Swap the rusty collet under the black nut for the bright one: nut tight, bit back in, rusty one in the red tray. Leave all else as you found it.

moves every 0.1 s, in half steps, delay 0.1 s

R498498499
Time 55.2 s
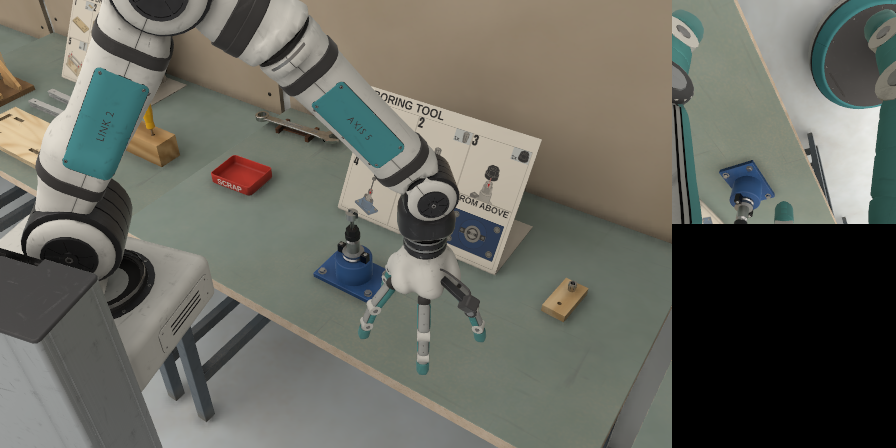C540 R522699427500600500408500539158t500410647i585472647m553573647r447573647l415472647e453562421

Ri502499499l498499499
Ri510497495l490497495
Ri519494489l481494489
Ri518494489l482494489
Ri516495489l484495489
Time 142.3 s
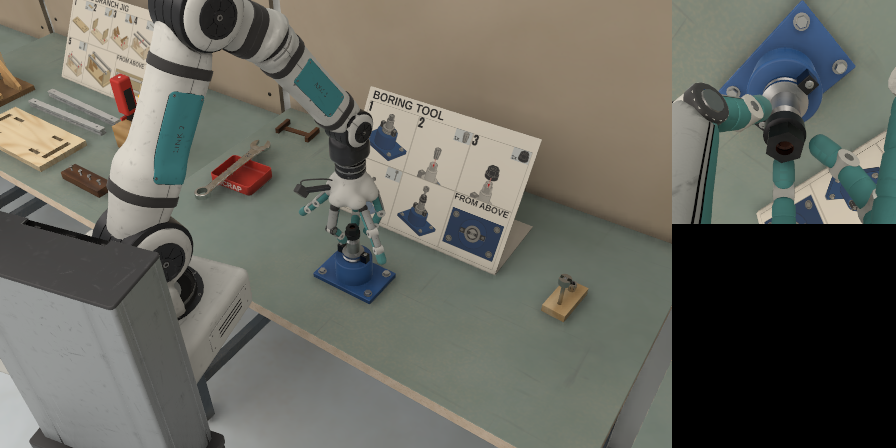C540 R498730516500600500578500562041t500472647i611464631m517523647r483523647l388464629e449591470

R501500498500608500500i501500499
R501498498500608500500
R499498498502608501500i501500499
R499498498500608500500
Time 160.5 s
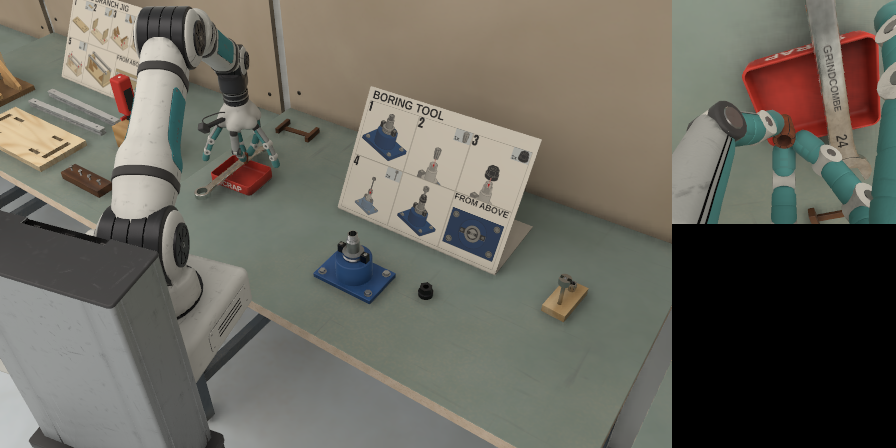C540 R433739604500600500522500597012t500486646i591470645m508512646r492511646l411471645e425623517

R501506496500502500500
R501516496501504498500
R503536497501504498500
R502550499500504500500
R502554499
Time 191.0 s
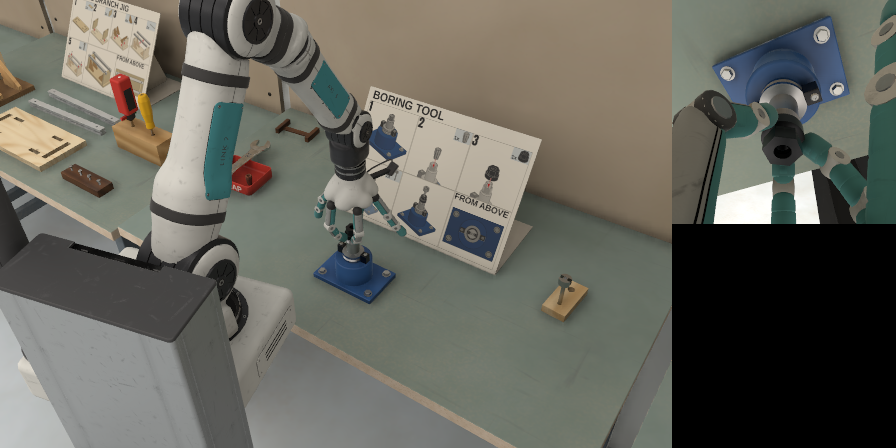C540 R497731516500600500461500408026t500479646i595469643m512517646r487517646l411471645e460590462

R501500498500496500500t500499500i501500500m500500499r500500499
R501500498500488500500m500501500r500501500
R501500498500480500500t500499500r500501500
R501498498500454500500t500499500m501500500r500501500
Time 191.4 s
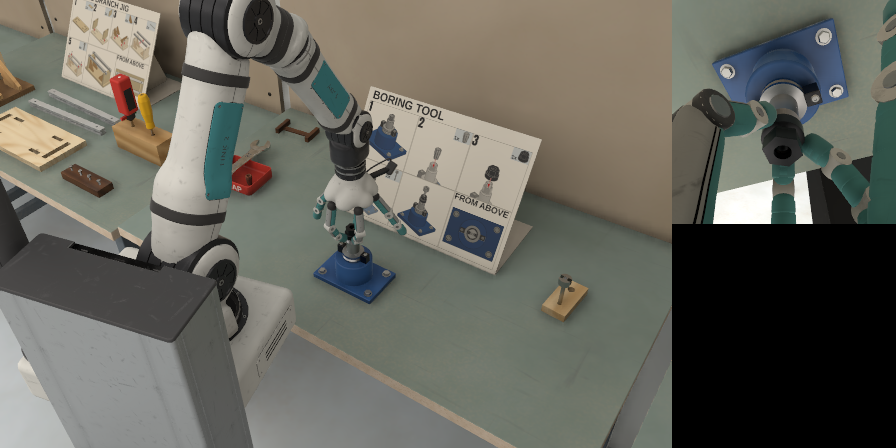C540 R497731516500600500469500405029t500477646i596469643m512519646r486518646l411471645e460590462

R501498498500418500500t500498500i503499498m502502500r499502500l496499498
R501498498500398500500t500496500m504504500r497504500
R499498498500392500500m503503500
R499498498502392501500i507498495m502502500l490497495
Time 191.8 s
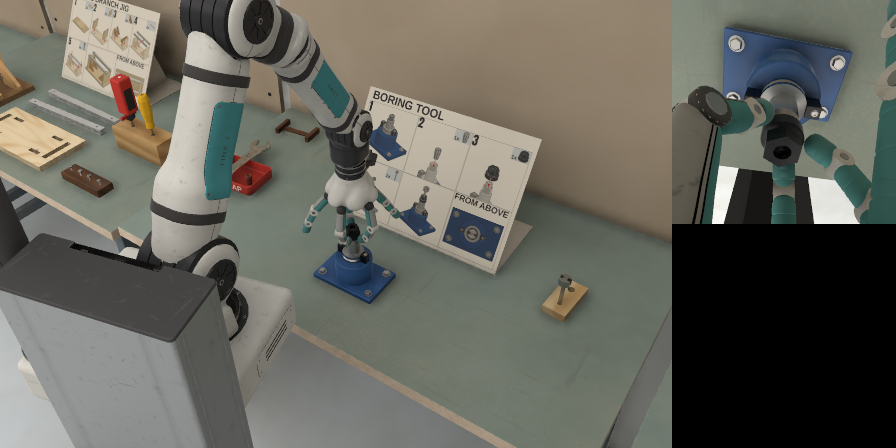C540 R497731516500600499526499403035t500474646i598468641m515521646r485521646l408470643e460590462

R501498498502392501500i509497493l488496493
R501498496500392500500l487496491
R501498498500392500500i507497494l490497492
R499498498500392500500i507498494l491497493
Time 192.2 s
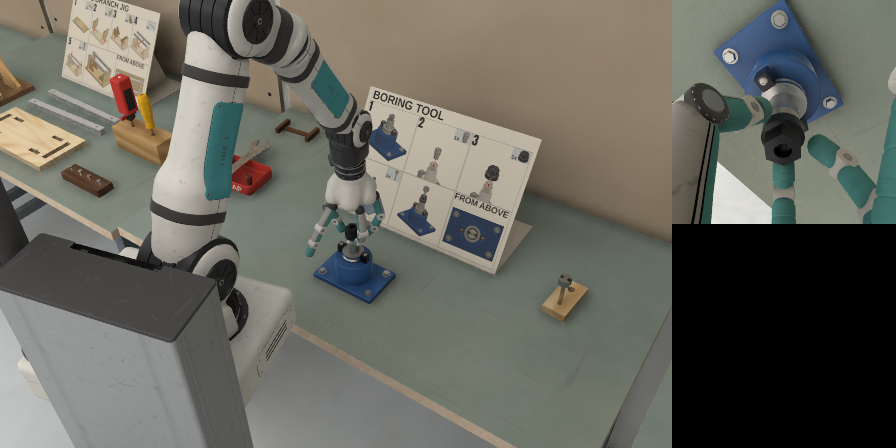C540 R497731516500600500592500460039t500473646i607465634m516522646r483523646l394465635e460590462

R501498498500392500500t500499500m501501500l494498495
R501498498500392500500
R501498498500392500500
R501498498500392500500l499500499
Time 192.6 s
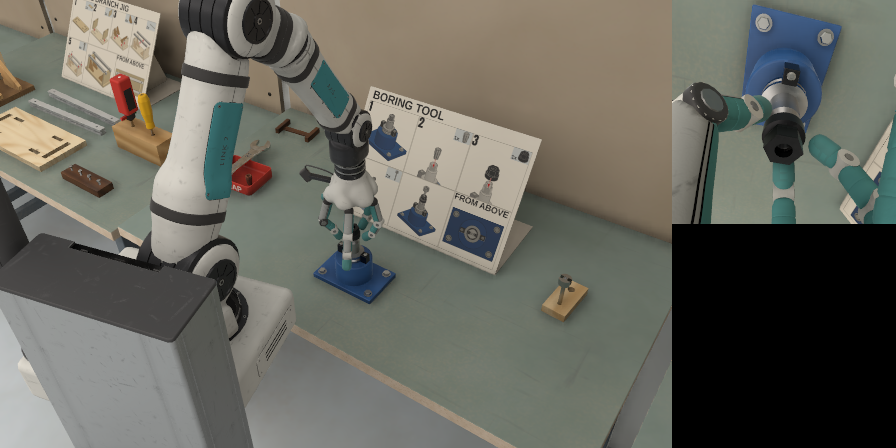C540 R497731516500600500596500529040t500472646i612464630m517523646r483523646l388464630e460590462

R501498498500392500500
R501498498499392502500
R499498496499392502500
R499498496500392500500
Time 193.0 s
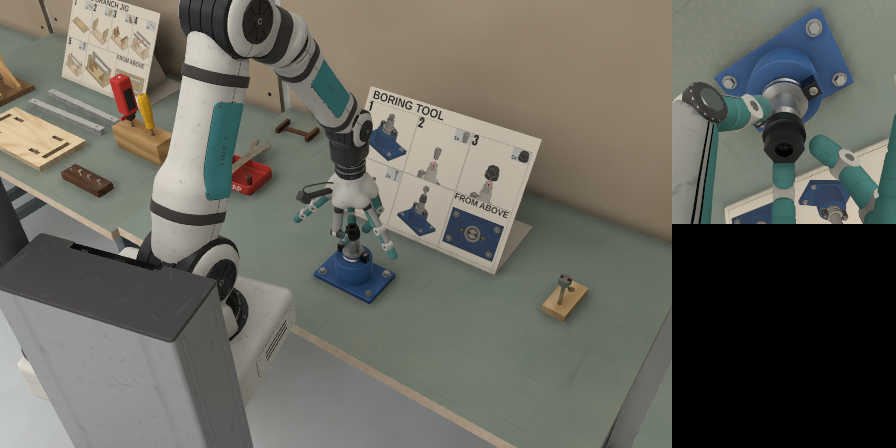C540 R497731516500600500546500589040t500472646i612464630m517523646r483523646l387464629e460590462

R499498498502392501500
R501498498502392501500
R501498498500392500500
R501498498501392498500
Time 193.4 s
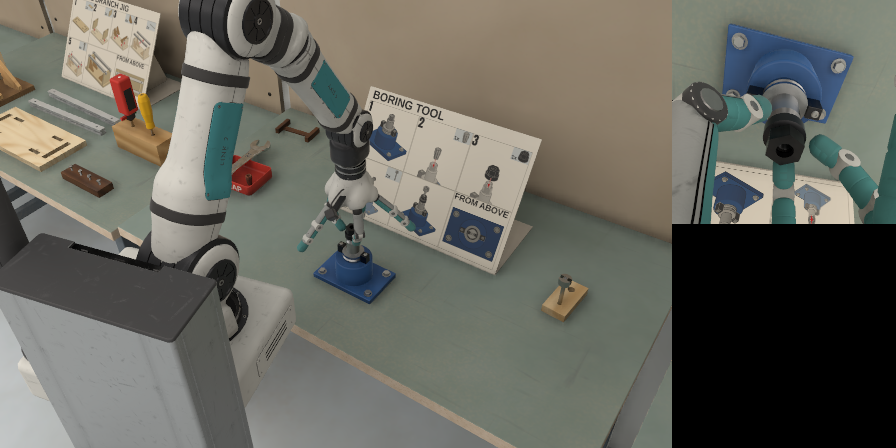C540 R497731516500600500459500591040t500472646i612464630m517523646r483523646l387464629e460590462

R501498498500392500500
R501498498500392500500
R501498498500392500500
R499498498500392500500
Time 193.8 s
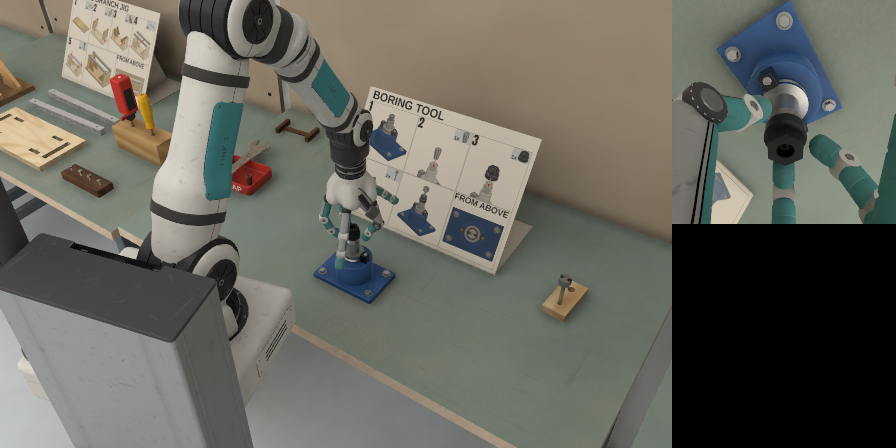C540 R497731516500600500406500535040t500472646i612464630m517523646r483523646l387464629e460590462

R499498498502392501500
R499498498502392501500
R501498496500400500500
R501498496500416500500
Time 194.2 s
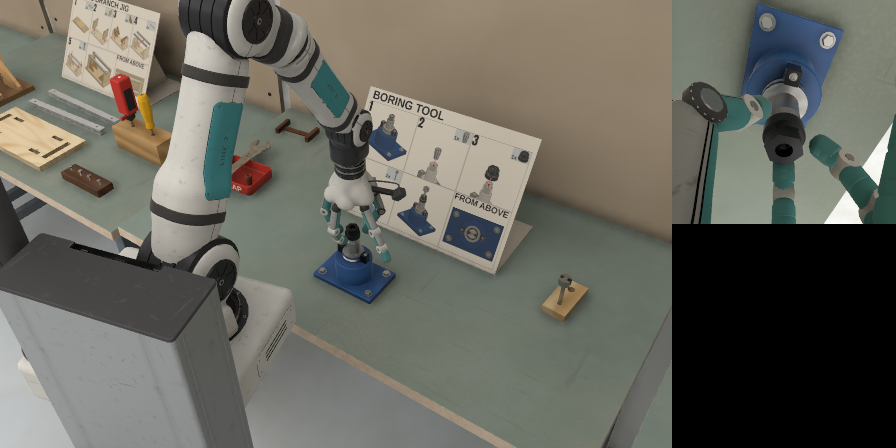C540 R497731516500600500406500467040t500472646i612464630m517523646r483523646l387464629e460590462

R501498498500438500500
R501498498500462500500
R501498498502480501500
R499498498502492501500
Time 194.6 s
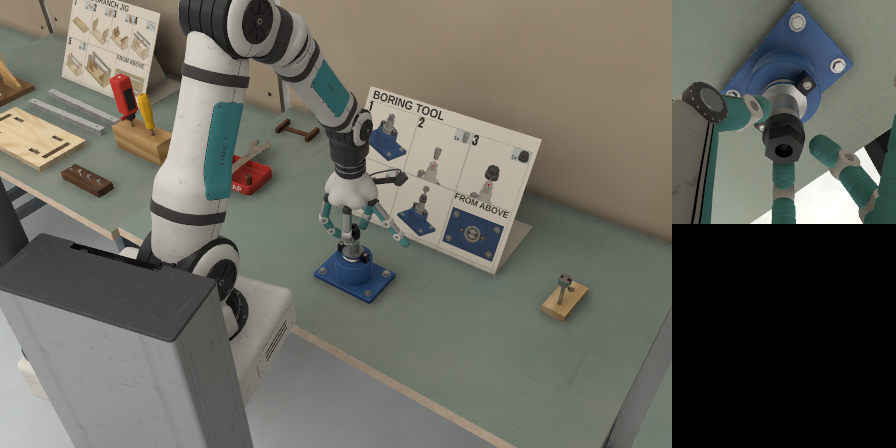C540 R497730516500600500426500432040t500472646i612464630m517523646r483523646l387464629e460590462

hold
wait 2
R501500496t500502500m499498500r502498500
R501502496t500506500m497496500r504495500
Rt500509500m495493500
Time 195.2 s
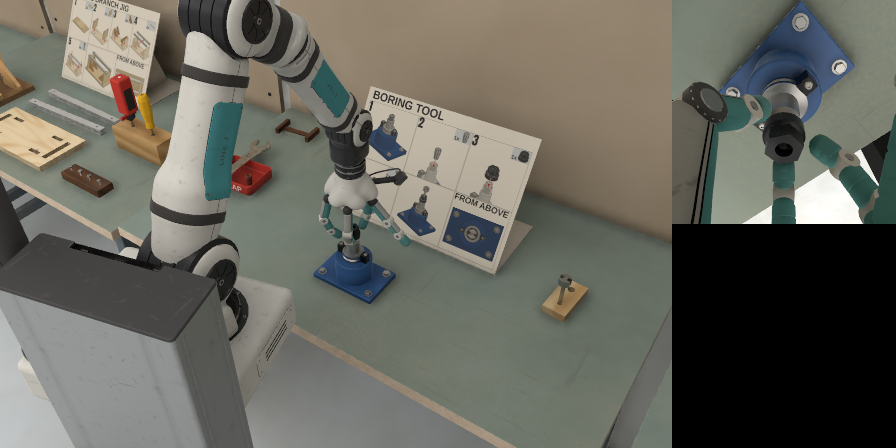C540 R497731516500600500428500431039t500473646i612464630m516522646r484522646l387464629e460590462

Rt500504500m497497500
R501498498501508498500t500502500m497497500r503496500
R501498498500518500500t500502499m499499499r501498499
R501498498500538500500t500507497i499500501m497496498r503495497l503501503
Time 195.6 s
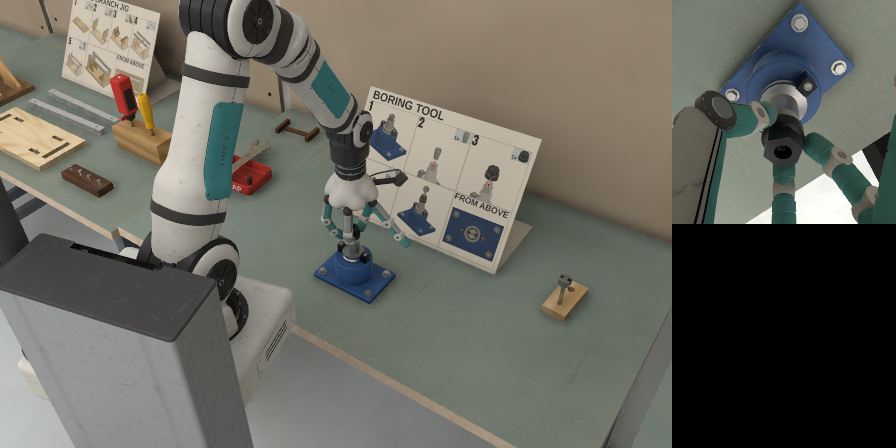C540 R497731516500600500425500434029t500478647i612464630m513518647r487519647l387464629e460590462

R501500498500558500500t500509496i495501504m496495497r503494496l506502505
R501500498500580500500i493502506m496495497
R501498498500596500500t500509495i494502505m496494496r504492496l506502505
R501498498500604500500t500510495i494502505m495493496r504491496l506502505
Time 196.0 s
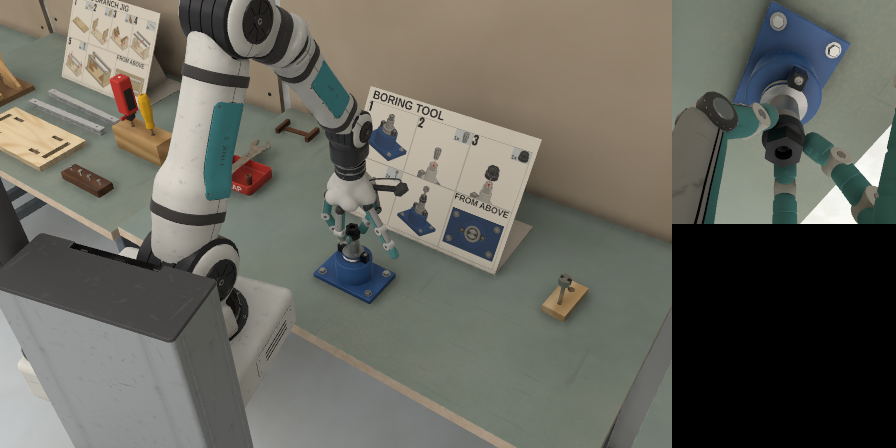C540 R497731516500600500403500476027t500480646i607465634m513518646r488519646l393465634e460590462

R501498498500606500500i494502505l506502505
R501498498500606500500i494502504l506502504
R501498498500606500500l506502504
R501498498500604500500l507502504
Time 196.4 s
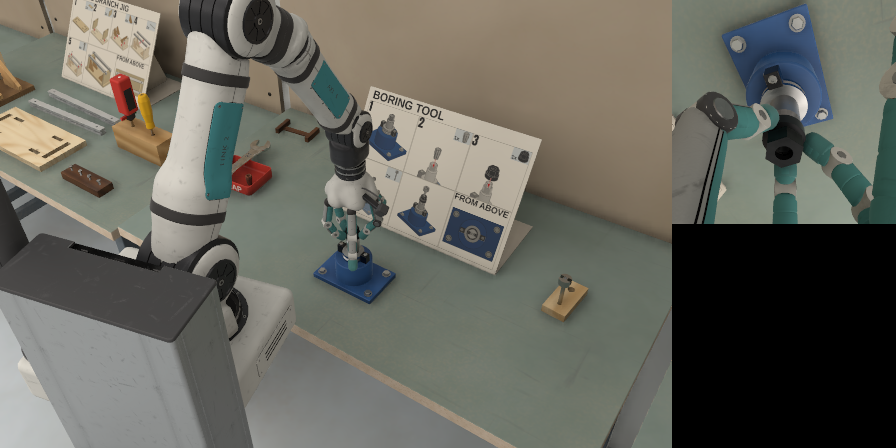C540 R497731516500600500409500543027t500480646i601467639m513517646r488519646l399467639e460590462

R502498499500604500500i496501503l507502504
R502498499500606500500i494502503
R502498499500606500500i496501502m494493496r503490496l505501502
R502498499500606500500i499500500r502490496l504501502
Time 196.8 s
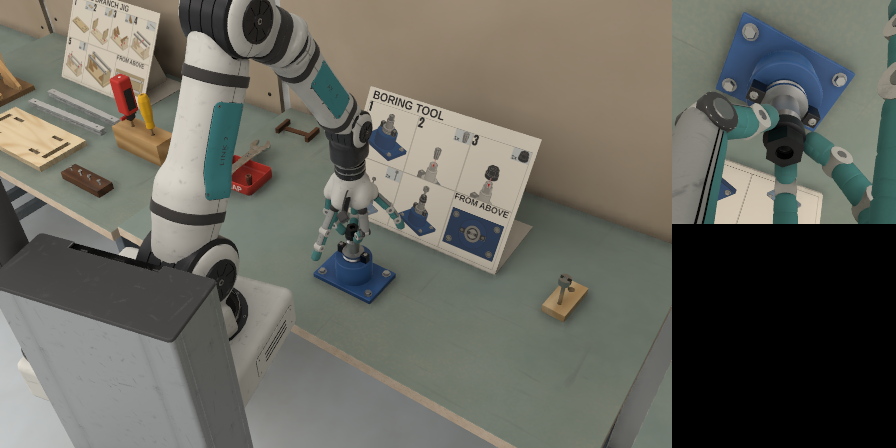C540 R497731516500600500465500594027t500480646i597468642m514517646r488519646l406470643e460590462

R502498499500604500500i498501501l504501502
R502498499501604498500
R502498499501606498500
R503498497500606500500i497501501
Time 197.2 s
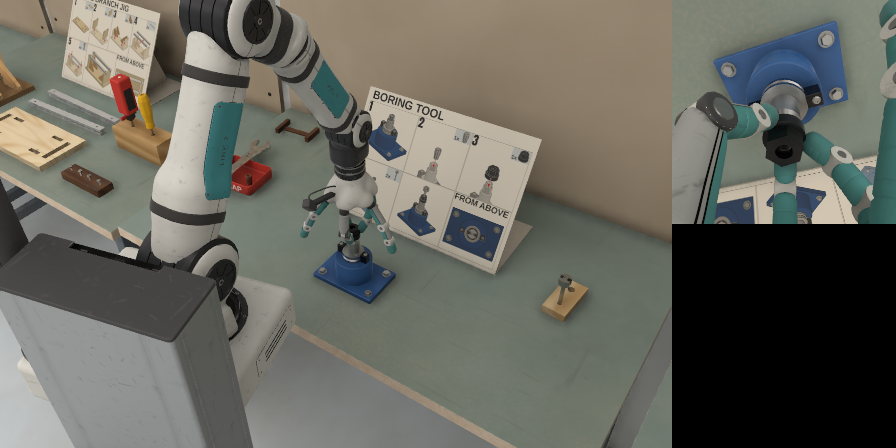C540 R497731516500600500541500591026t500479646i593470643m513517646r488518646l411471645e460590462

R503498497500604500500
R503498497500604500500
R501498496502606501500i499500501m494495496r502491496
R501498496502606499500
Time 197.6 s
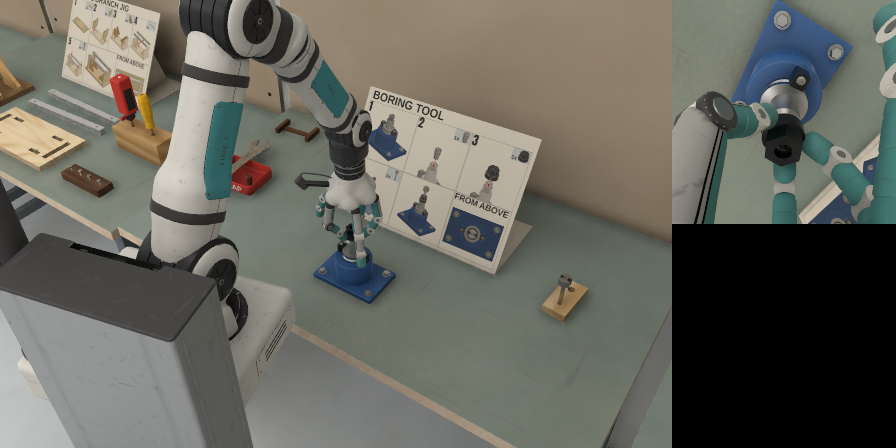C540 R497731516500600499593500537026t500479646i590471645m513517646r488518646l411471645e460590462

R501498496500606500500
R501498496500604500500
R501498496500604500500
R501498496500606500500
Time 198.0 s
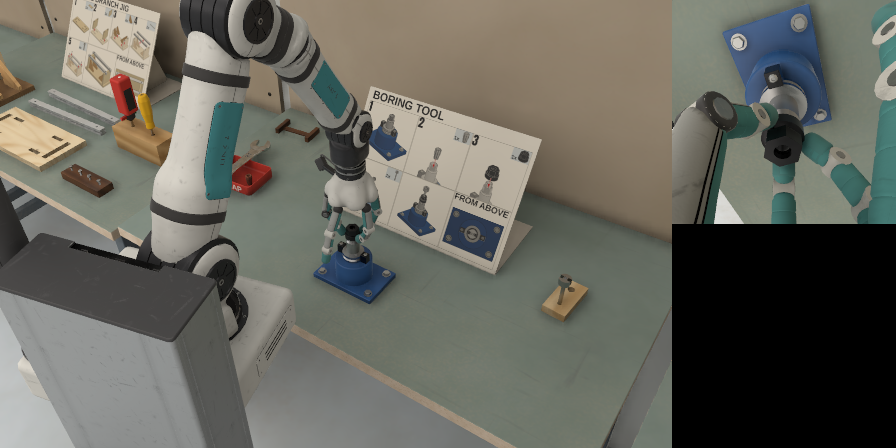C540 R497731516500600500592500461026t500479646i590471645m512517645r487517646l411471645e460590462

R501498496500606500500
R501498496500606500500
R501498496500604500500i500500499m496494497
R499498496500604500500
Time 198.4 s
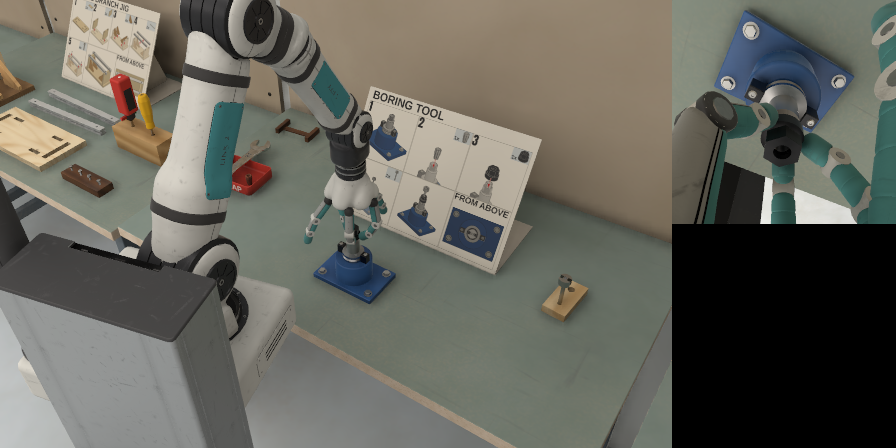C540 R498731516500600500529500404026t500479646i590471645m512517645r487517646l411471645e461590462

R499498498500596500500
R501498498498578499500
R501498498498552499500
R501498498500524500500
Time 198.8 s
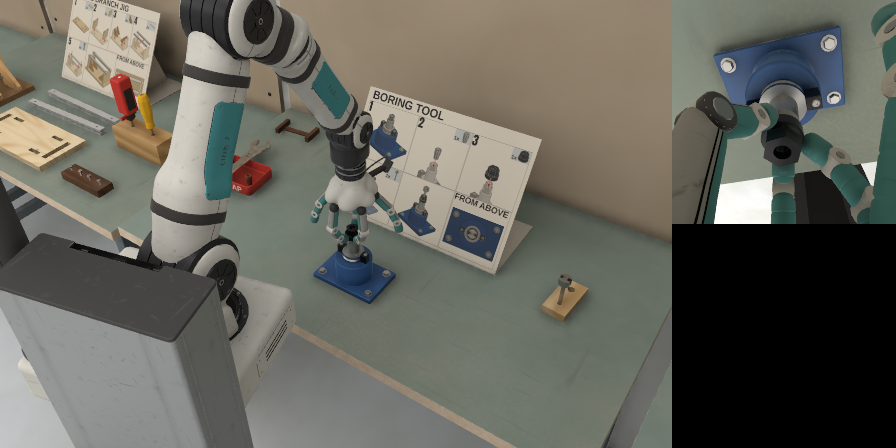C540 R498731516500600500471500404026t500479646i589471645m512517646r487517646l411471645e461590462

Rt500509496i499500501m498495498r503492497
Rt500507497m499496499r502494497
R501498498500500500500
Rt500504498m499498499r501496498
R501498498500496500500t500501500i501500499m500500499r500499500
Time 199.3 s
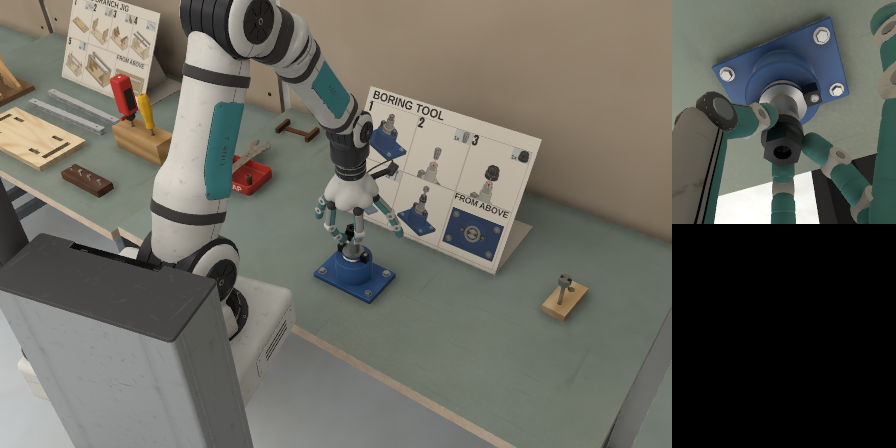C540 R498731516500600500461500408027t500479646i589471645m512517646r486518646l411471645e461590462

R499498498500490500500t500499500r499500500
R499498498500484500500m501500500
R501498498500464500500t500499500m501500500r500501500
R501498498500428500500t500499500m501501500r499501500
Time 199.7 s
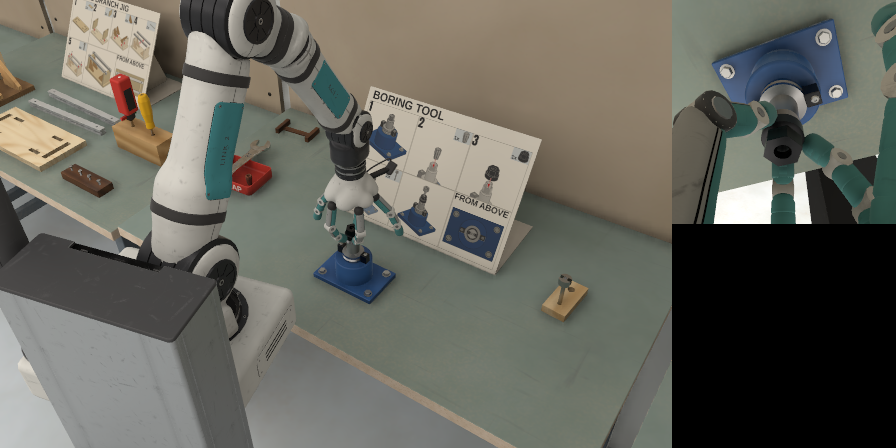C540 R497731516500600500470500405030t500477647i590471644m513518646r485518647l411471645e460590462

R501498498500402500500t500496500m503504500r498504500
R499498498502392501500t500495499m502503500r498504499
R499498498502392501500i507498496l492498496
R501498496500392500500t500498500i512496493m501501500r500501500l487496492
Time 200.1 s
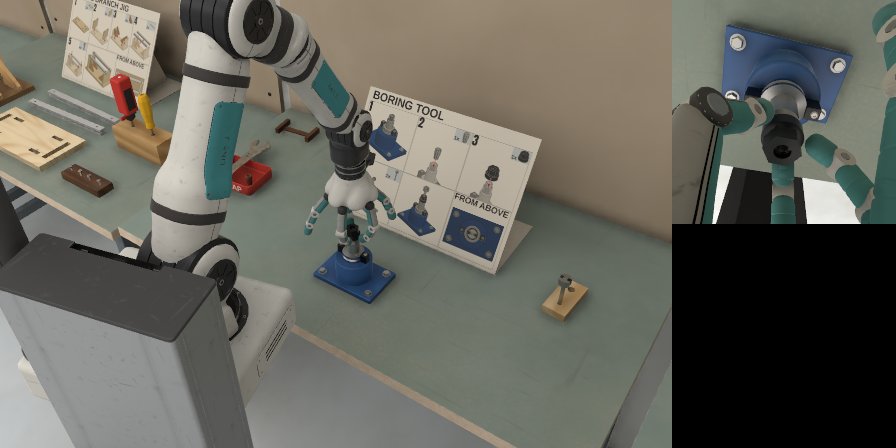C540 R497731516500600500539500408037t500473646i590471644m515521646r484522646l411471645e460590462

R501498498500392500500i517494490l482494488
R501500498500392500500l486495490
R501500498500392500500i510497493l489496491
R501498498500392500500i506498495m501501501l493498494
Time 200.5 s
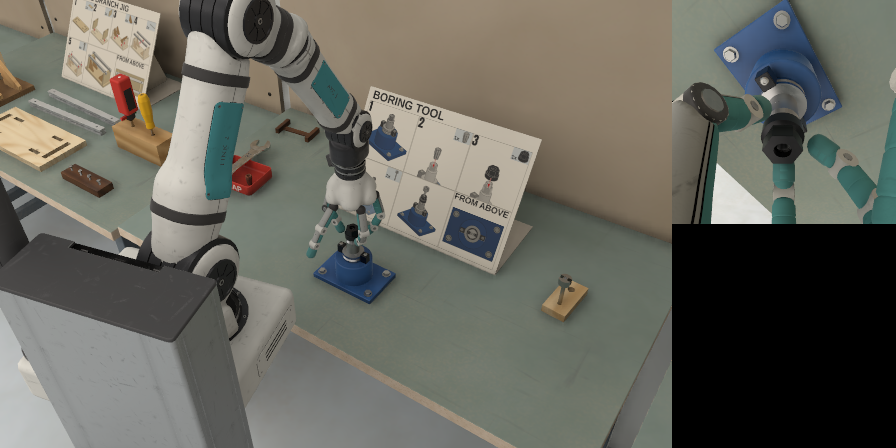C540 R498731516500600500593500464039t500472647i607465634m516522646r484522646l393465634e460590462

R501498498500392500500
R499498496500392500500i503499497
R499498496500392500500
R501498498500392500500
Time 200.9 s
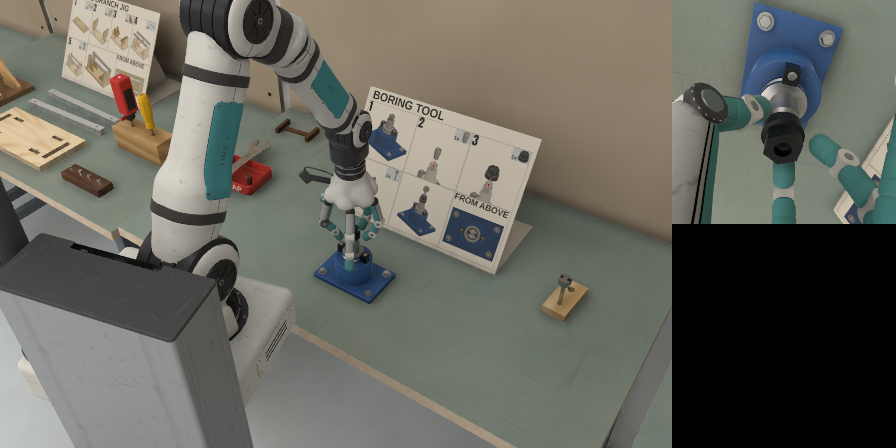C540 R497731516500600500591500542040t500472647i612463630m517523647r484522646l388464630e460590462

R501498498500392500500
R501498498499392502500
R501498498500392500500
R501498498500392500500
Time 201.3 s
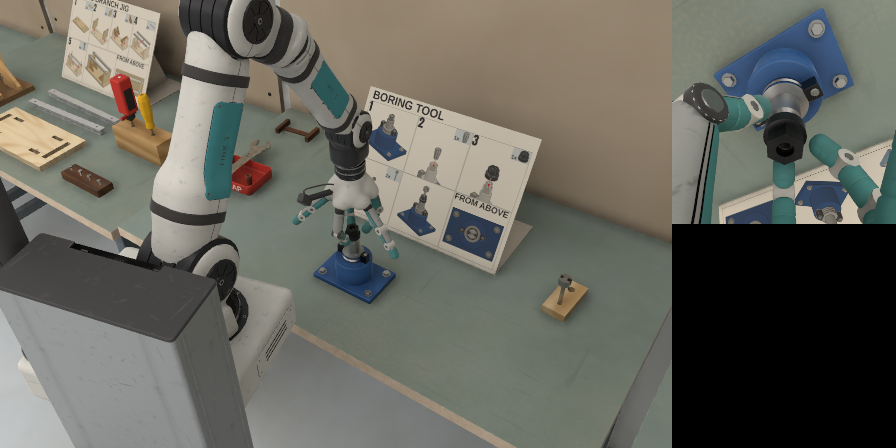C540 R498731516500600500533500594040t500472647i613463629m517523647r484522646l388464630e460590462

R499498498500392500500
R499498498500392500500
R499498498500392500500
R501498498500392500500
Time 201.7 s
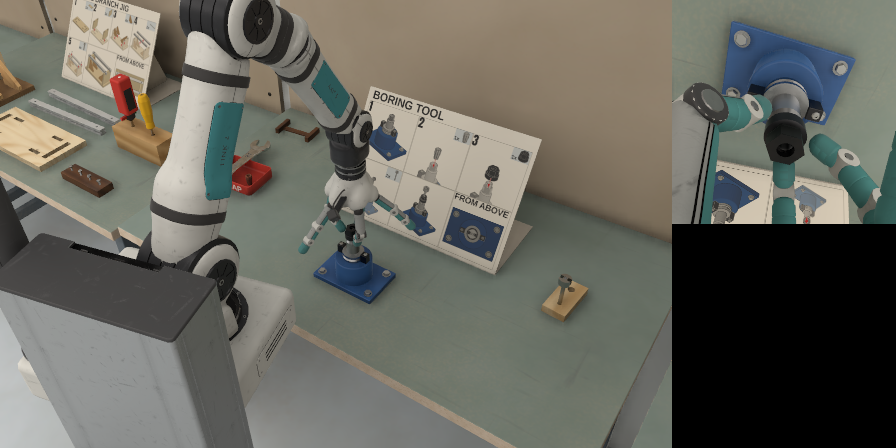C540 R497731516500600500456500590040t500472647i613463629m517523647r484522646l388464630e460590462

R501498498500392500500
R501498496500392500500
R501498498500392500500
R501498498500392500500
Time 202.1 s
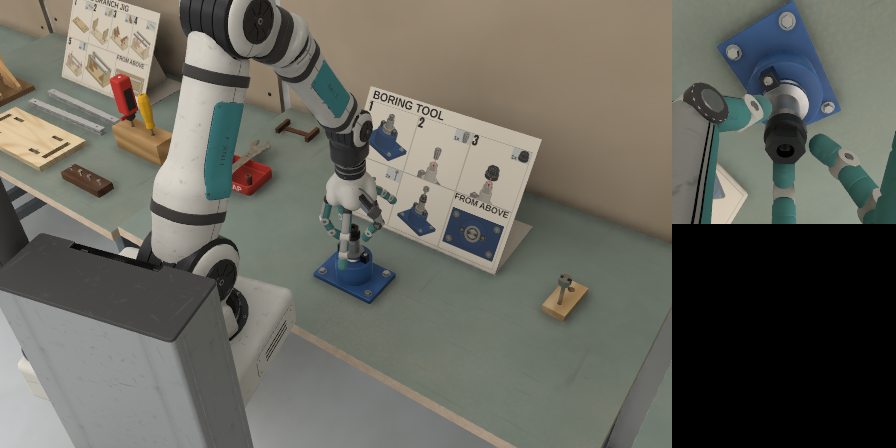C540 R498731516500600500405500531040t500472647i613463629m517523647r484522646l388464630e460590462

R499498498500392500500
R499498496500396500500
R501498496502412501500
R501498498502430501500
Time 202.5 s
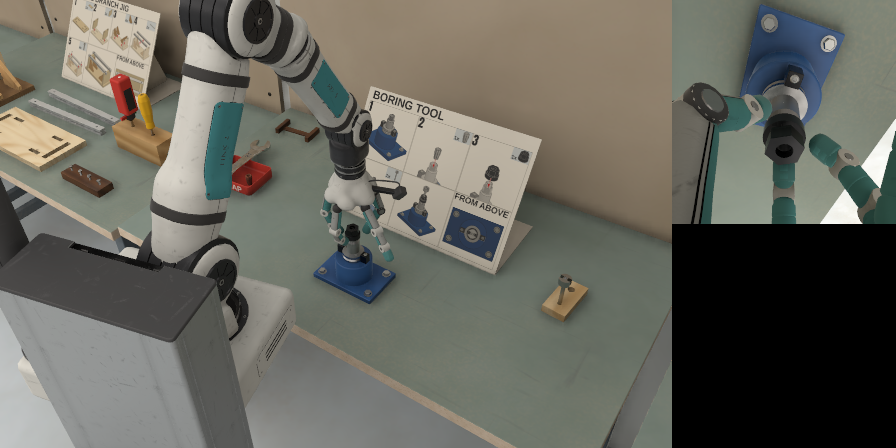C540 R497731516500600499407500463040t500472647i613463629m517523647r484522646l388464630e460590462

R501498498500454500500
R499498498500474500500
hold
R501498498
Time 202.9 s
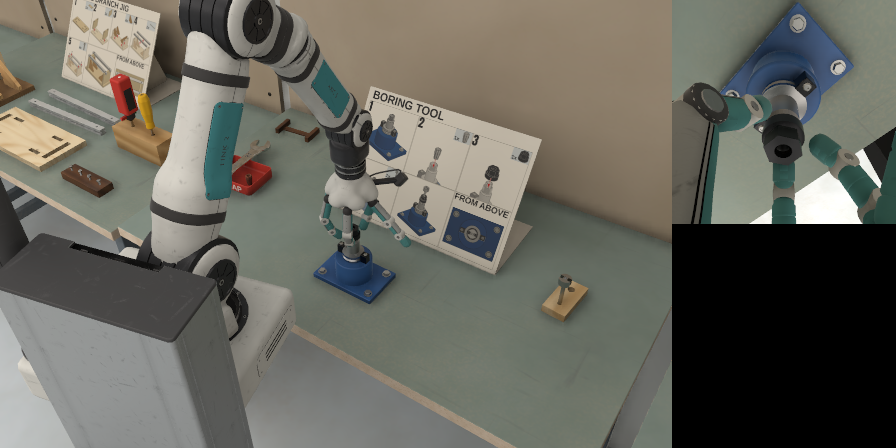C540 R497731516500600500428500431040t500472647i613463629m517523647r484522646l388464630e460590462

R501498498500500500500
hold
Rt500502500m498498500r501499500
R501500498t500505500m496496500r503496500
R499502498t500505500m496495500
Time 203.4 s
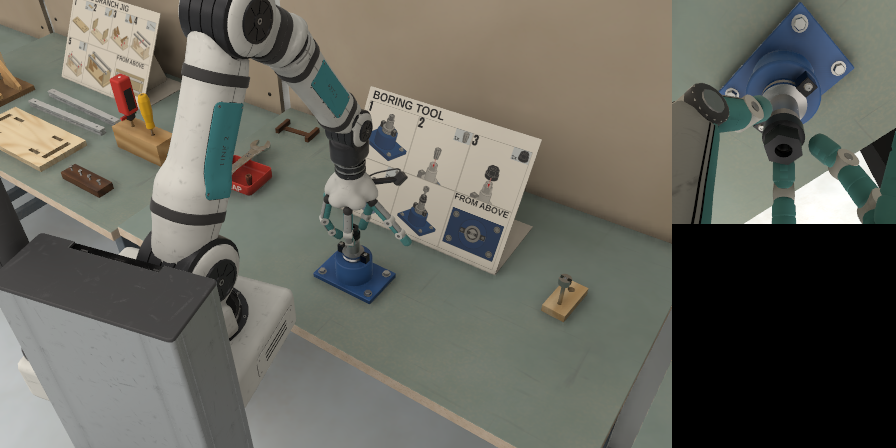C540 R497731516500600500428500431036t500474647i613463629m515521647r484521647l388464630e460590462

Rt500505500m497495500r503496500
R499500496500502500500t500505500m497495500r503496500
R501498498500508500500t500501500m499498499r501499500
R501498498500520500500t500504497i498501502m497496497r502497498l501500501
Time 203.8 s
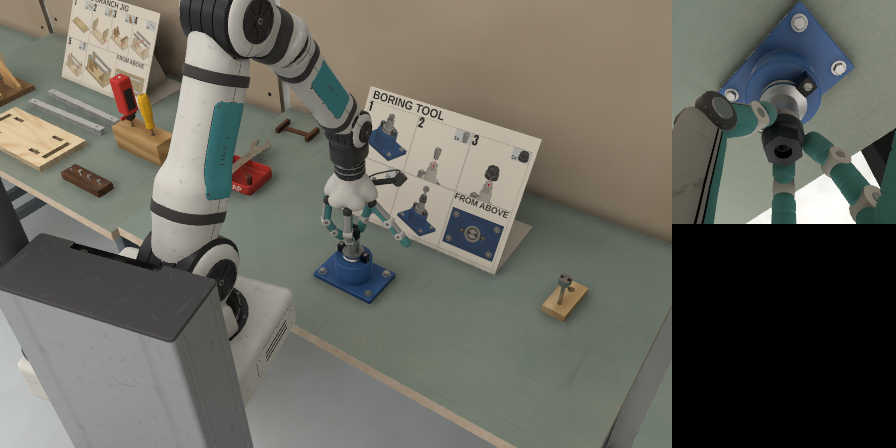C540 R497731516500600500426500433029t500478647i613463629m513518648r487518647l388464630e460590462

R501500498500540500500t500508495i494502505m495494495r504495496l503501503
R501500498502560501500t500510495m494493495r505493496l506502505
R501498498502582501500t500507497i494502505m495495497r503494497l506502505
R501498498500598500500t500508496i494502505m494494496r503493496l506502505
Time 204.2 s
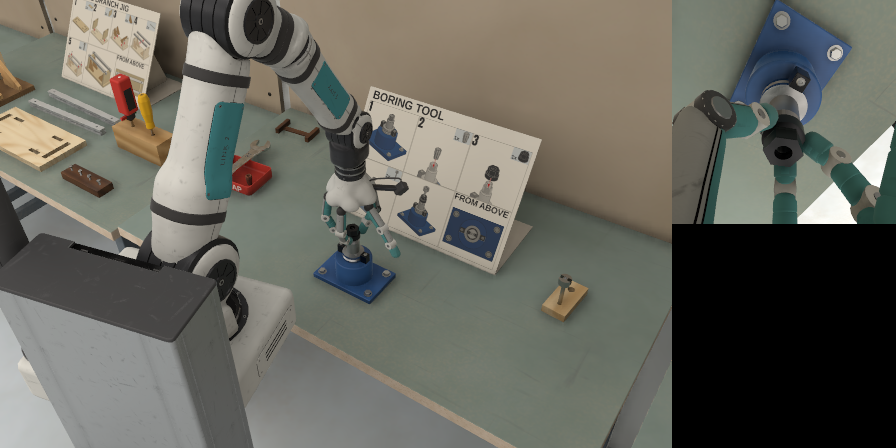C540 R497731516500600500405500469027t500479646i607465634m513517646r488518646l393465634e461590462

R501498498498604499500t500509496i494502505m493493496r504492496l506502505
R501498498500604500500i494502504l506502504
R501498498501606498500i494502504l506502504
R501498498500606500500i494502504r503492496l506502504
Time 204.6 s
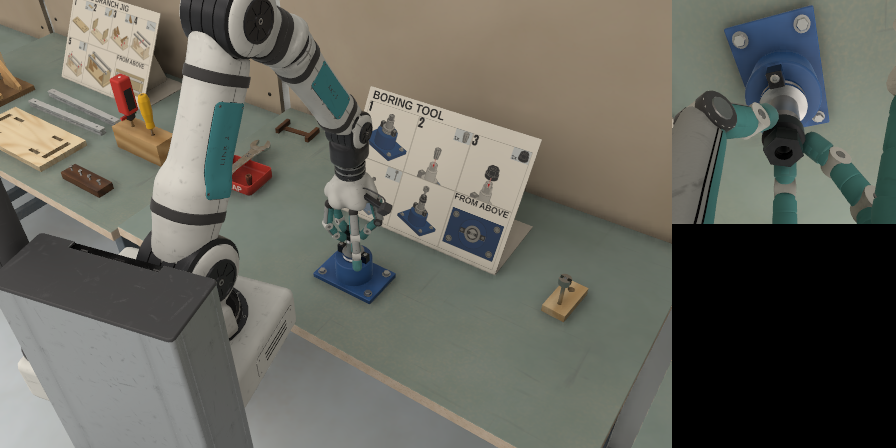C540 R497731516500600500406500535027t500479646i601467639m513517646r488518646l399467638e461590462

R501498498500606500500i493502504l507502504
R502498499500606500500l507502504
R501498498500604500500i496502502l506502504
R501498498500604500500i496502502l505502503
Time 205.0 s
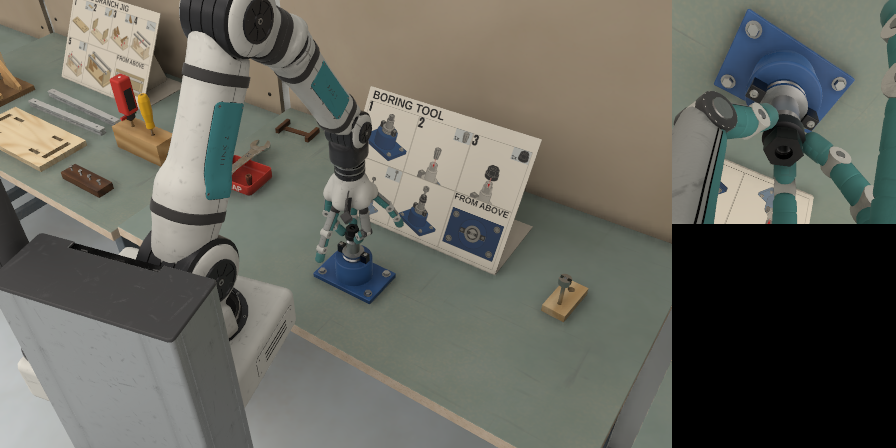C540 R497731516500600500467500594027t500479646i593470643m513517647r488518646l407470643e460590462

R503498497500606500500
R503498497500606500500i496501502l501500500
R501498496500604500500l501500500
R501498496500604500500
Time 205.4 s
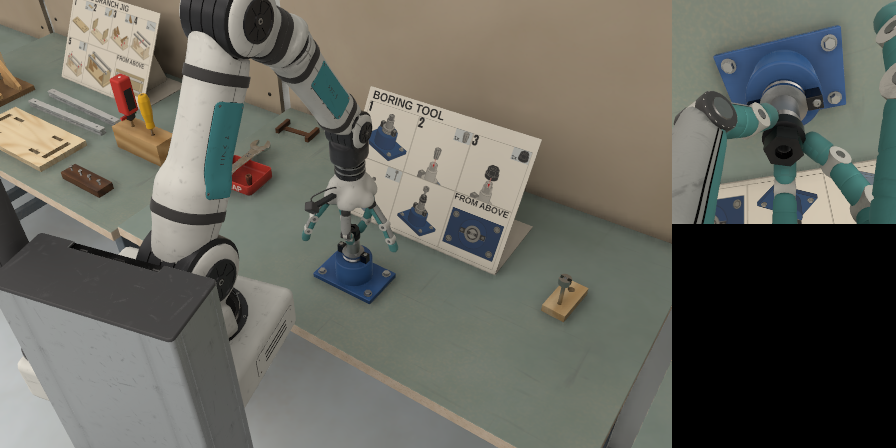C540 R497731516500600500534500594027t500479646i590471645m513517647r488518646l410471645e461591462

R501498496500606500500
R501498496500606500500
R501498496501606498500
R501498496500604500500
